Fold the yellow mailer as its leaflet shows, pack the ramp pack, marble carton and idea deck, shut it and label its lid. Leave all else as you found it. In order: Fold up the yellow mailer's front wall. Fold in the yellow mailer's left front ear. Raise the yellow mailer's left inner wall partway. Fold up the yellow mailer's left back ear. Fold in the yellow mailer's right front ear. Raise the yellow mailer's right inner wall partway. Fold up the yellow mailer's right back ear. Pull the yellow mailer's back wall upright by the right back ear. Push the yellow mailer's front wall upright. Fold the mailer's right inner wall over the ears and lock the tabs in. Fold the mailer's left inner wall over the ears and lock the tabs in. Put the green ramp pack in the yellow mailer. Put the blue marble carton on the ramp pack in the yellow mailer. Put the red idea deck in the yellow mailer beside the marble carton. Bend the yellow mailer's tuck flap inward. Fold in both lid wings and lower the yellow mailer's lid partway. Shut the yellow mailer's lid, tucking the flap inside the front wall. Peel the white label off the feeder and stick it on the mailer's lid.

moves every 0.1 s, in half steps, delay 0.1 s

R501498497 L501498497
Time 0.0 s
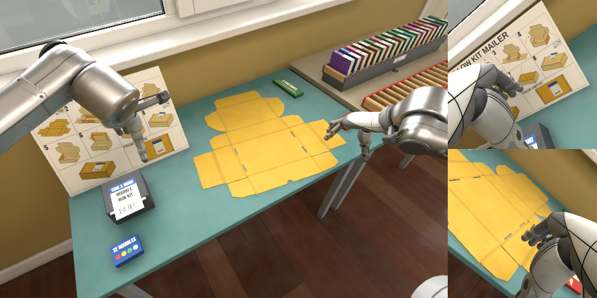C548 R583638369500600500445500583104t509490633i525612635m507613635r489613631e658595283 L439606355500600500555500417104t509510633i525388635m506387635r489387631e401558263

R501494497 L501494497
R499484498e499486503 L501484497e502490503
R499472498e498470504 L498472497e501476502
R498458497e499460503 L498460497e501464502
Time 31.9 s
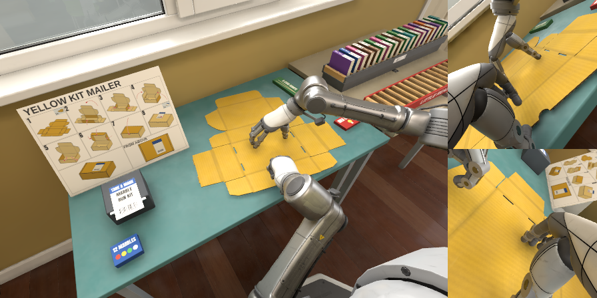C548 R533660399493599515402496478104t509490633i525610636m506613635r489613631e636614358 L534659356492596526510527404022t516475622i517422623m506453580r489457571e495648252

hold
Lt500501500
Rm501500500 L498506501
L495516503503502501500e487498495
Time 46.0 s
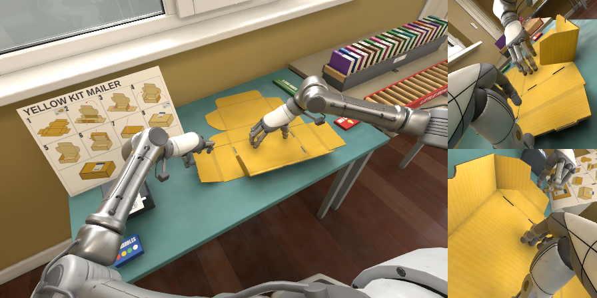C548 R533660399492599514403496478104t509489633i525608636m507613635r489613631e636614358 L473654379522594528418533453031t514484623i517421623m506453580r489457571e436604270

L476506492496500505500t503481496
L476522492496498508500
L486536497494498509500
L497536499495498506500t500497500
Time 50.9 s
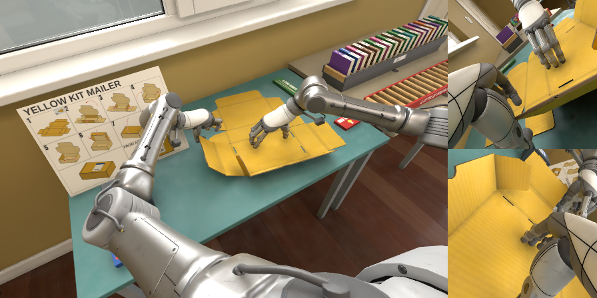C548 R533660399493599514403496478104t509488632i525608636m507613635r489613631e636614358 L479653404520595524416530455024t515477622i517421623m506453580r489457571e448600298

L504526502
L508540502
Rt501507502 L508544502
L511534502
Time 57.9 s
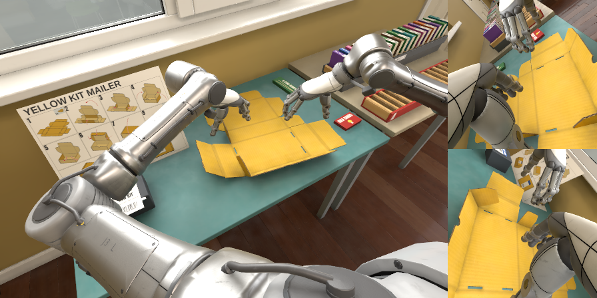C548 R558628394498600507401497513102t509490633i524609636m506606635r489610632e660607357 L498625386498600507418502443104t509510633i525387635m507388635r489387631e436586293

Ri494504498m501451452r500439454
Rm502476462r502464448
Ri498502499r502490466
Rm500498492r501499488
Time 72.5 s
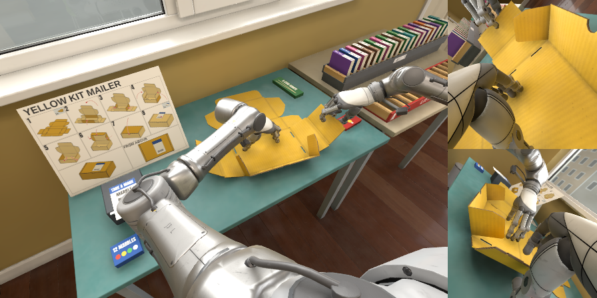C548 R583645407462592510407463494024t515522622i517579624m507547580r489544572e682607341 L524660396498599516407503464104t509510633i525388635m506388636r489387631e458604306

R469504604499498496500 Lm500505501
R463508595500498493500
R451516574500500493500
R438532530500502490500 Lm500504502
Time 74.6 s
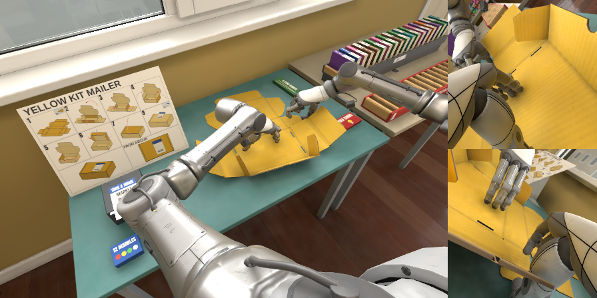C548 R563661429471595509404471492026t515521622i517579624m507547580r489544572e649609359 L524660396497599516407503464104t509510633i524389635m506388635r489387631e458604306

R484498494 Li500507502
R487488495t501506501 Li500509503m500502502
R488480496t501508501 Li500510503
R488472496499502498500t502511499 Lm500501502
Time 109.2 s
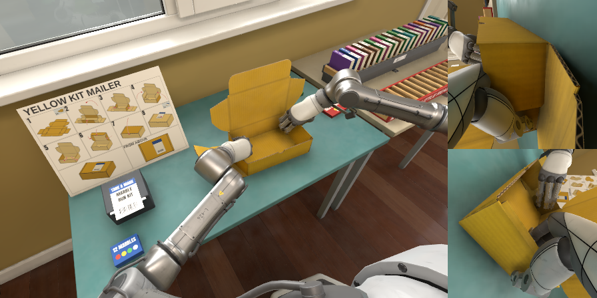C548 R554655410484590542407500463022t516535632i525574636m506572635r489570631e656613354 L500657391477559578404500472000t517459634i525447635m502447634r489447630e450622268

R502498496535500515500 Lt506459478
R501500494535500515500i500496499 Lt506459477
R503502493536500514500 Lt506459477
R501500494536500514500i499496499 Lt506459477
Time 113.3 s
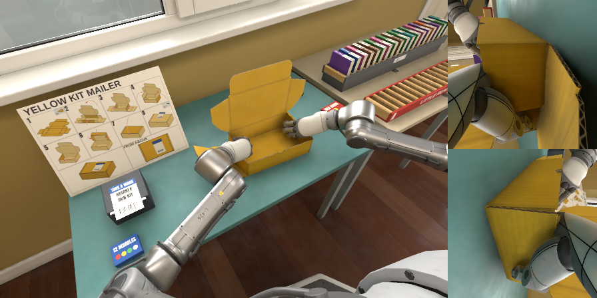C548 R555656410473561575406500465004t517541633i524561632m506562633r488562630e662628334 L500657391477559578404500472000t517459634i525447635m502447634r489447630e450622268

Rt505537480 Lt506459477
R499540498t505537480 Lt506459477
R499528498t505537480 Lt506459477
R499516498507496503500t505537480 Lt506459478
R498502497t505537480 Lt506459478
R498492497505496504500t505537480 Lt506459478
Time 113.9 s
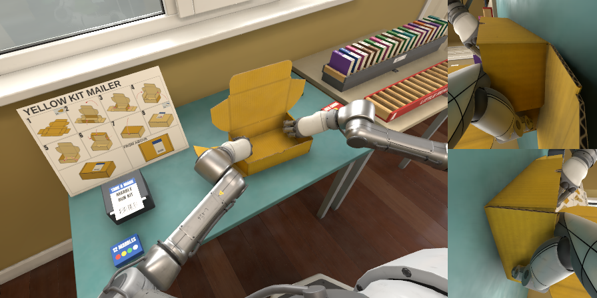C548 R555656410473561574406501465004t517542633i524561633m506562633r488562630e662628334 L500657391477559578404500472000t517459634i525447635m502447634r489447630e450622268

R498496497t505536480 Lt506459478
R497504495506496505500t505536480 Lt506459478
R497512495t505536480e498508487 Lt506459478
R498516497t505536480 Lt506459478
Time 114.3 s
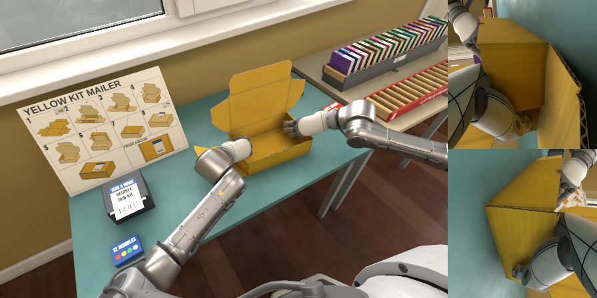C548 R555655410472560575406501465004t517542633i524562633m506562633r488563630e663628334 L500657391477559578404500472000t517459634i525447635m502447634r489447630e450622268

R498524497505496504500t505536480 Lt506459478
R498530497t505536480 Lt506459478
R498536497t505536480 Lt506459477
R498542497508496504500t505536480 L497514499506500501500t506459477
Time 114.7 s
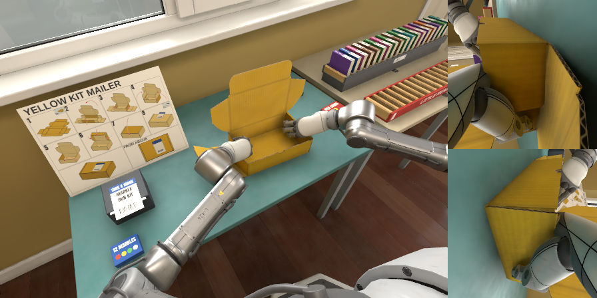C548 R555656410472560575406501465004t517542633i524561633m506562633r488562630e662628333 L500657391477559578404500472000t517459634i525447635m502447634r489447630e450622268

Rt505537480 Lt506459478
Rt505537480 Lt506459478
Rt505537480 Lt506459478
Rt505537480 Lt506459478
Rt503529486i499491496m500495498r500498499 Lt506459478
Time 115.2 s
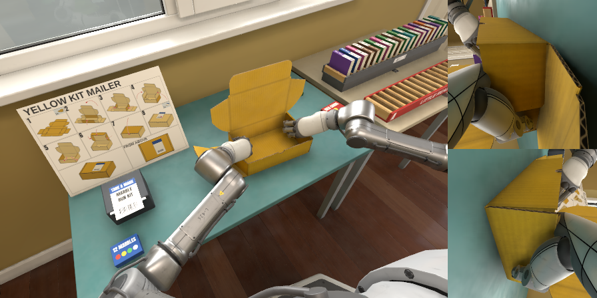C548 R555656410473561575406501465004t517542633i524561632m506562633r488562630e661628334 L500657391477559578404500472000t517459634i525447635m502447634r489447630e450622268

R499542498t501510497i500497499m500498500r500499500 Lt506459478
Rt500499500i500501500m500501500r500501500 Lt506459478
Lt506459478
Ri500502500m500502500r500502500 Lt506459477
Rt501503499i500502500m500502500r500502500 Lt506459477
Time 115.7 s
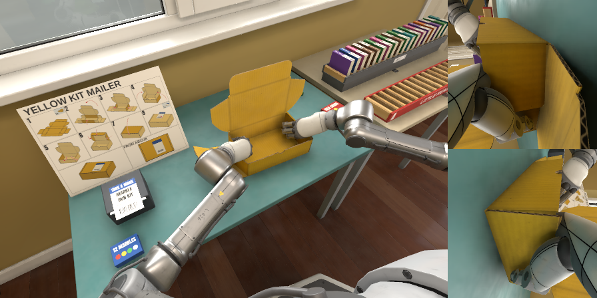C548 R554657409473563573407500464010t516536634i524562632m506562633r488563630e661628334 L500657390477559578404500472000t517459634i525447635m502447634r489447630e450622268

Rt500501499i500503501m500503500r500503500 Lt506459478
Rt499495499i500509502m500508501r500507501 Lt506459478
Rt498489499i501514502m500511501r500511501 Lt506459478
Rt498485500i501516502m500513502r500512501 Lt506459478
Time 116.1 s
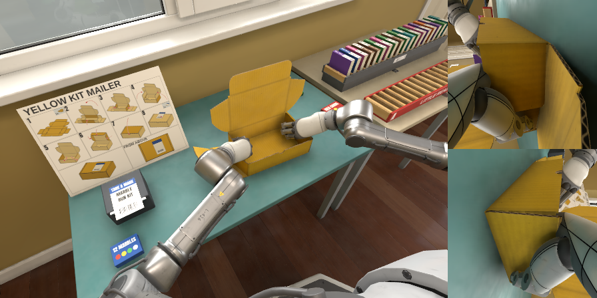C548 R554657409473563572407501464020t516533633i524569634m506569634r488569631e661628335 L500657390477559578404500471000t517459634i525447635m502447634r489447630e451623268

Rt498487500i500515501m500513501r500512500 Lt506459478
Rt498490501i500513501m500512501r500511500 Lt506459478
Rm500507500 Lt506459478
Ri500502500m500502500 Lt506459478
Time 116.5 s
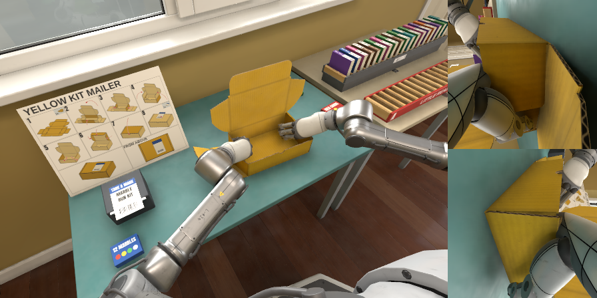C548 R554657409473563572407501464051t513518634i525587636m506584635r488583631e661628335 L500657390477559578404500471000t517459634i525447635m502447634r489447630e451623268

Lt506459478
Ri500498500 Lt506459478
R505530504i500498500 Lt506459477
R505514504512498507500i500498500 Lt506459477
R505494504508498504500 Lt506459478
R501482504498498501500 Lt506459478
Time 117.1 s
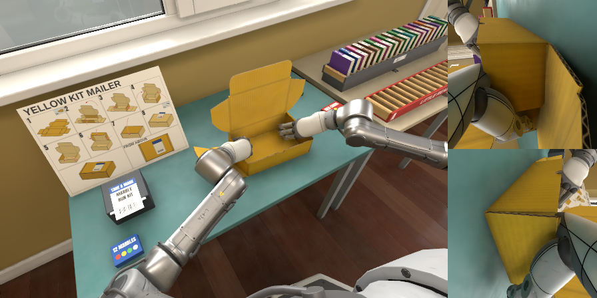C548 R554657409473565572406501465055t513515634i525587636m506586635r488586631e661627335 L500657390477559578404500472000t517459634i525447635m502447634r489447630e451623268

R494474502486496497500 Lt506459478
R487480499474498491500 Lt506459478
R487492499468498488500 Lt506459478
R486504500465500488500 Lt506459478
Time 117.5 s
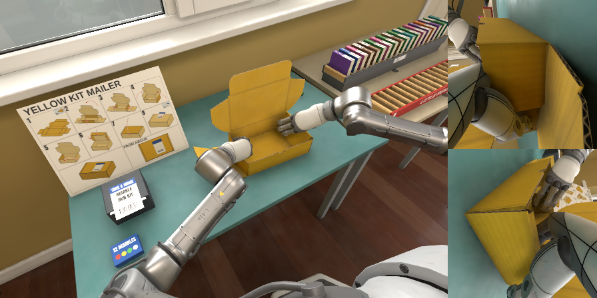C548 R553654409476575562407500464055t513515634i525587636m506586635r488586631e661622342 L500657390477559578404500472000t517459634i525447635m502447634r489447630e450623267

R487510499468500488500 Lt506459478
R492522498480500492500 Lt506459478
R497530499i500499500 Lt506459478
R500524500 Lt506459478
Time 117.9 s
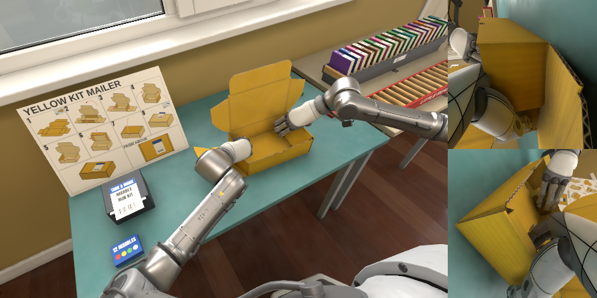C548 R551657408482586547407500463055t513515634i525587636m506586635r488586631e656616351 L500657390477559578404500472000t517459634i525447635m502447634r489447630e450623267

Re494508495 Lt506459478
R503510501499500498500 Lt506459478
Lt506459478
Ri502500500 Lt506459478
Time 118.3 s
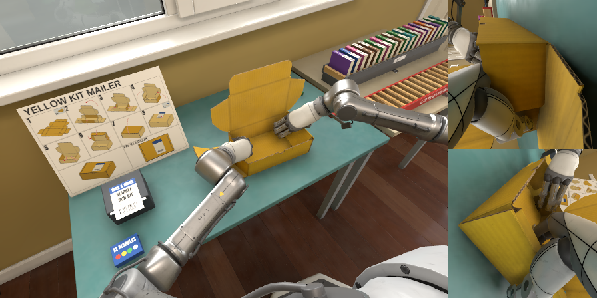C548 R551658408480587546407499463055t513515634i523586635m506586635r488586631e656617350 L500657390477559578404500472000t517459634i525447635m502447634r489447630e451622268

Ri502501500m501500500 Lt504468486i495518492m503508496r500502499
L497512502t501489497i498506498m501503499r500501500
Ri503501501 L497510502t500501500i501500500m499500500r500500499
L497506502i501499500m499500500r500499500
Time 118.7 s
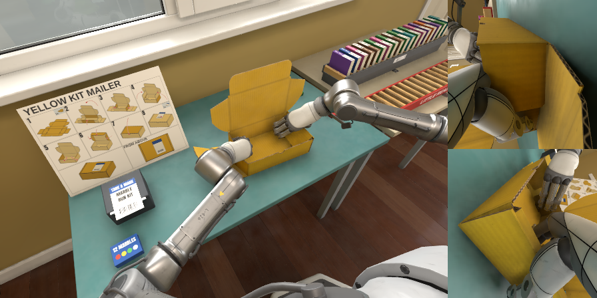C548 R551658408480587546407498463055t513515634i524586635m507587635r488586631e656617350 L500657390477559578404500472000t517461634i525447635m503446635r489446630e451622267

Lt500500499i500498500m499499499
Rm499499500 L499502498m499499499r500498500
Rr501500500 L501496497503500501500t500500499i501493500m499496500r500495500
Rt500500499 L501474494492496496500t500503500i501488499m499492501r500491501
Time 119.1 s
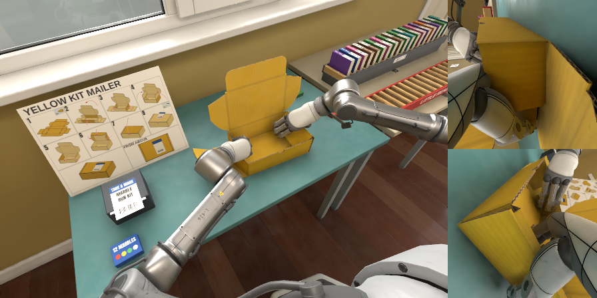C548 R551658408480587546407498463055t513515634i524585636m507587635r488586631e656617350 L499657391477559578404500471002t516464634i525447635m502445634r488446630e451623267

Ri503502500 L504448488479492490500t499507500i500484499m502489501r500487502
L507432486470490489500t499509500i500485500m502489500r500491501
Rr500501500 L506432484466490489500t498509500i500488501m503489500r500489500
L499430481467492486500t498510500i500490500m502488500r501487500
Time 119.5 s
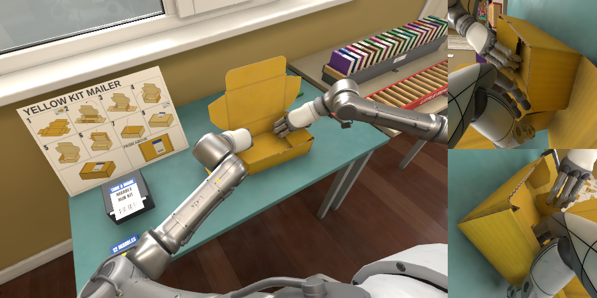C548 R550658409480587546407498463055t513516633i525585635m506587635r489587631e656617350 L500647388477572566406501466025t515471634i525429635m504432635r488433631e446617271

Rm500498499 L491426477466494482500t498510500i500490500m502487500r501487500
L481422472468496478500t498511500i500490500m501488500r500487500
Rt500500501 L470422467470498477500t498511500i500490500m501489500r500488500e452422504
Rr500499500 L450432462472500473500t499509500i500491500m500491500r500490500
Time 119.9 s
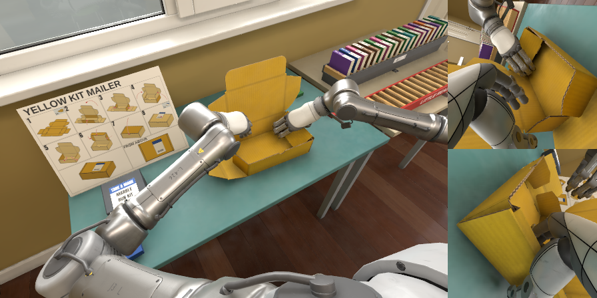C548 R550658409480587546407498463054t513515633i525585635m506586635r489587631e656617350 L498633382485587547408504461053t513484634i525416635m506416635r489416631e437602278

Ri502503500m500498500 L430448458477500470500t499504500
L410470457484500470500
Ri502503501 L401492458491502472500
Rr499499500 L396506462494502473500t500499500
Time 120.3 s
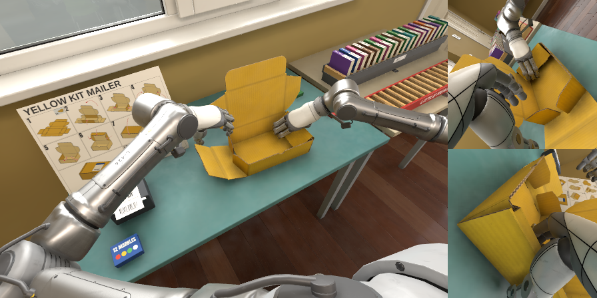C548 R551658409480587546407498463055t513515634i525586635m507586635r489587631e656617350 L486625374501594535410515460066t512491634i525409635m506409635r489408631e427588269

Rt500500499 L398514463496502473500
L405534468499502474500
L414556474503502476500
L428578484507500478500
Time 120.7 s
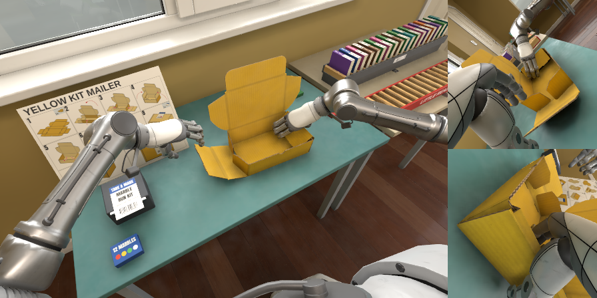C548 R551658408480587546407498463054t513515634i525585635m507586635r488587631e656617350 L464630365522592533414534462065t512490634i525408635m506408635r489408631e424586256

L447584490511500480500
Rr501499501 L472558495
Ri503504500 L492522498
hold
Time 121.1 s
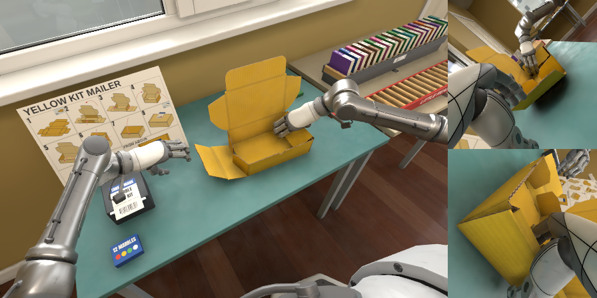C548 R550658408480587546407498463054t513515633i525585635m507586635r489587632e656617350 L454643364532587538419546465065t512490634i525408635m506408635r489408631e429598254

Ri503505500 L502498499500500500500
Rt500500501i503505501r500500499 L502498499500500500500
R504508499502500496500t500501501i501501501m500499500r500499499
R508496502510498500500t501505500i500496500
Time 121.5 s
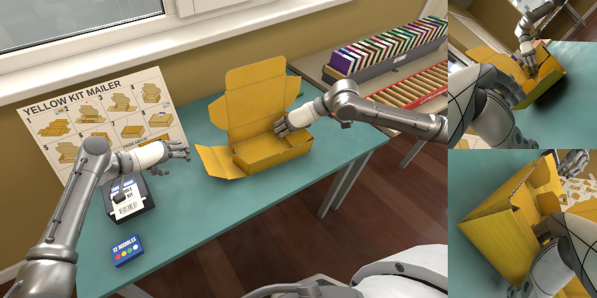C548 R550658409480587546407498463055t513515634i525585635m507586635r489587632e656617350 L454643364532587538418546464065t512490634i525408635m506408635r489408631e429598254

R514484503519498504500t501508500i500492500m499500500
R515480504524498508500t500499500i500489500
R514482500528498510500t499500500i500499500m500499500
R513488498530500511500t501517497i499496499m500493499r500498500
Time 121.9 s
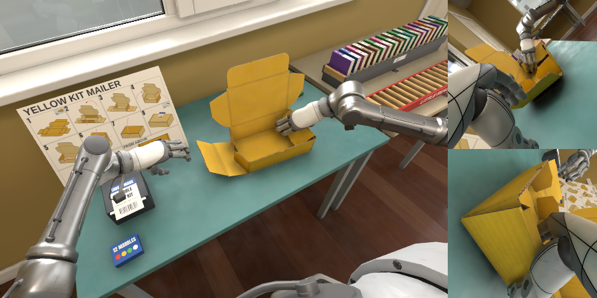C548 R552655410476579556408500462049t513517634i525578636m506587636r489586631e659618347 L454643364532587538418545464065t512490634i525408635m506408635r489408631e429598254

R511494498530500511500t503535491i498488497m500489498r500496500
R506496498531500513500t505543485i498479494m500485496r500494499
R505498497528500512500t503537486m500485495r500494499
R503498498517500508500t503536486i499479495m499480495r500494499
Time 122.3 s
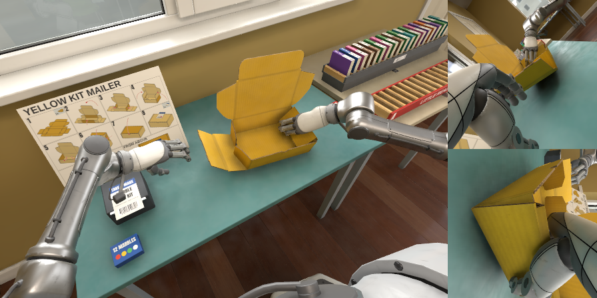C548 R554653410470563572408500462036t515528633i523574633m508585636r489580631e663624339 L454643364532587538418545464065t512490634i525408635m506408635r489408631e429598254

Rt503535486i500482496m498480494
Rt502535486r500496500
Rt502535486i500487497r500497500
Rt502534486m499487496r500496500
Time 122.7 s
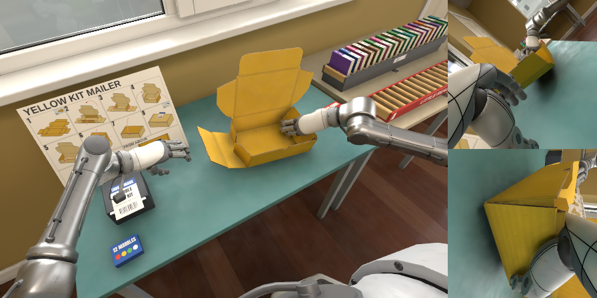C548 R554653410469559574408501462028t515530633i525569632m506579634r489575630e664626336 L454643364532587538418545464065t512490634i525408635m506408635r489408631e429598254

Rt502534486r500497500
Rt501534486r500497500
Rt501533487i499489498r500499500
Rt501532487m500488497r500502501
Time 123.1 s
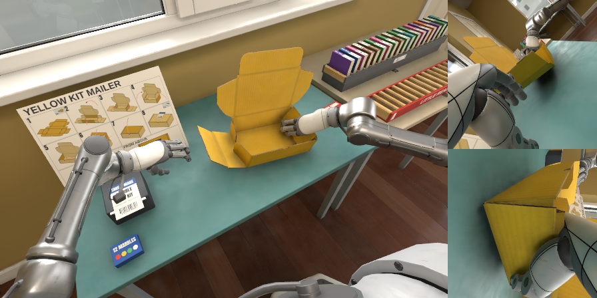C548 R554653410469559575408500462028t515530633i524569632m506579634r489571630e664626335 L454643364532587538418545464065t512490634i525408635m506408635r489408631e429598254

Rt500531488i499490498r500504501
R503498498t500529489m501489497
Rt499528489i499491499r499500500
Rt499528490i499492499r500497499
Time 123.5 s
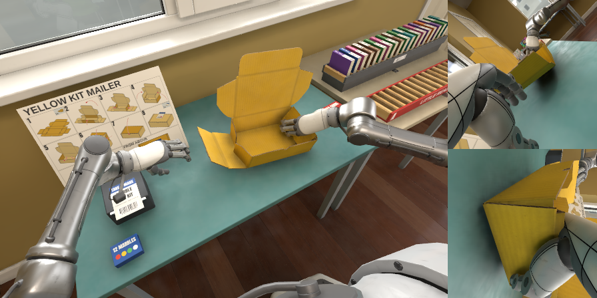C548 R554653410469559575408501462028t515530633i525569632m506579634r489574631e664626335 L454643364532587538418545464065t512490634i525408635m506408635r489408631e429598254

Rt499527490
Rt498527490i498493499r500499500
Rt498526490m500490497r500501501
R502500499t498526490i499493499r500502501
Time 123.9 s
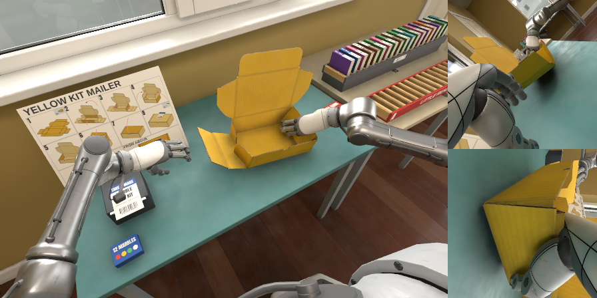C548 R554653410469559575408500462028t515530633i525569633m507579634r489572630e664626335 L454643364532587538418545464065t512490634i525408635m506408635r489408631e429598254

R502504499498502497500t498527490r500502500
R500508500497502492500t498528489m500489497r500502500
R499508498496500491500t498528489r500499500
R499508498496500491500t497528489r500497499
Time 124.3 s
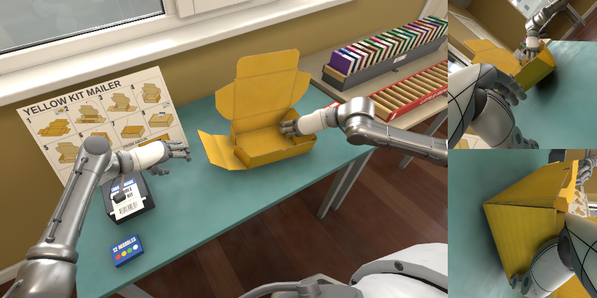C548 R554655410472561574407504462028t515530633i525569633m507579634r489574631e663626336 L454643364532587538418545464065t512490634i525408635m506408635r489408631e429598254

R502508499496502491500t497528489
R500508500497502492500t497528489r500501500
R499508498495500493500t497528489
R501506497495500493500t497528489r500501501
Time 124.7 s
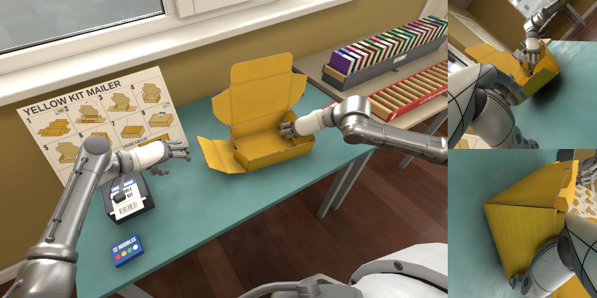C548 R554657410477565573408509463028t515530633i525569633m507579634r489572630e661626338 L454643364532587538418545464065t512490634i525408635m506408635r489408631e429598254

Rt497528489r500499500
Rt496528489
Rt496528489r500501500
Rt496528489
Rt505526491i499509500
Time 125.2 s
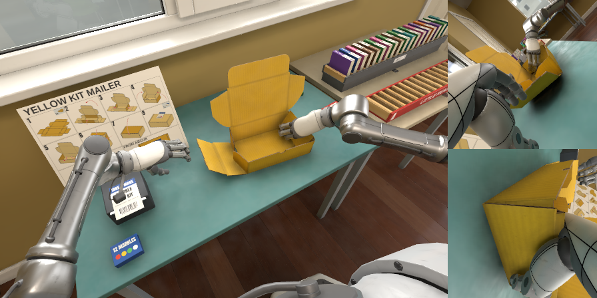C548 R554658410479566572408511463028t515530633i525569633m507579634r489573631e660625339 L454643364532587538418545464065t512490634i525408635m506408635r489408631e429598254

Ri498508499
Rt505525491i496508498m500488496
Rt504522492i495509499m500485496
Rt504521492i495512500
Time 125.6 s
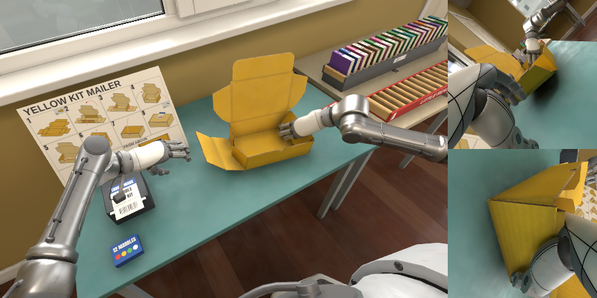C548 R554658410479566572408511463028t516534632i523575630m506582634r489573631e660625339 L454643364532587538418545464065t512490634i525408635m506408635r489408631e429598254

Rt504519492i497516501
Rt503518493i500517502
hold
hold
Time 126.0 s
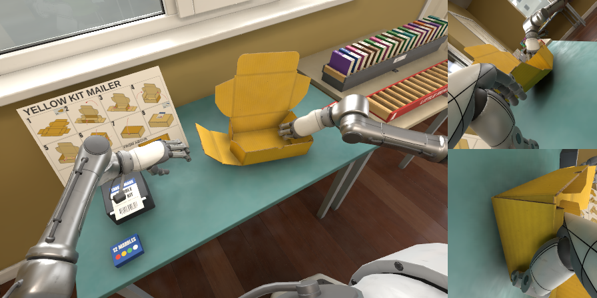C548 R554658410479566572408511463028t516536632i522577630m504583634r489573631e660625339 L454643364532587538418545464065t512490634i525408635m506408635r489408631e429598254

hold
Rt502509497i501507501m501491498
R499500498498500501500t500499500i499500500m500499500
R500500500496500501500i499500500m500500501r500501500
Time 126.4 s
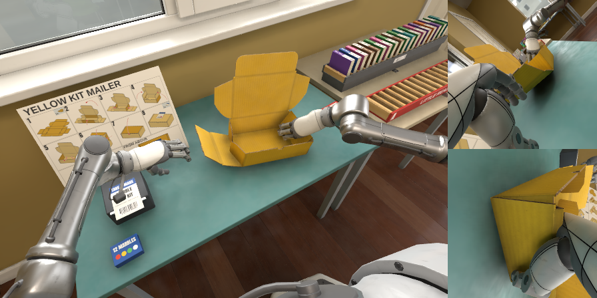C548 R554658410479566572408511463029t516535632i523578630m504584634r489573631e660625339 L454643364532587538418545464065t512490634i525408635m506408635r489408631e429598254

R502500499494500502500i499501500m500499500
R503498501491502501500t500501499i500502500m501500500r500502500
R503496501487504502500t500501500i500503501m501500500r500502500
R501494502483504504500t499496500i499508502m501504500r500507500
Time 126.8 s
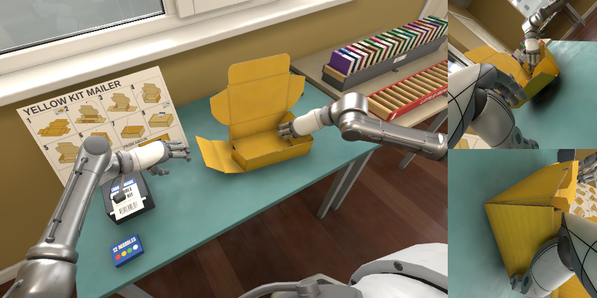C548 R554658410480570568407509464036t515531632i523579630m504587635r489576631e660624340 L454643364532587538418545464065t512490634i525408635m506408635r489408631e429598254

R500496500481504504500t498487501i500513504m502507501r500511500e492492513
R501496502482504502500t497482501i501514504m503507501r500512500
R502496499484504501500t498488501i502510502m503505500r500506500
R502496499487502502500t499496501i501501501r500501500
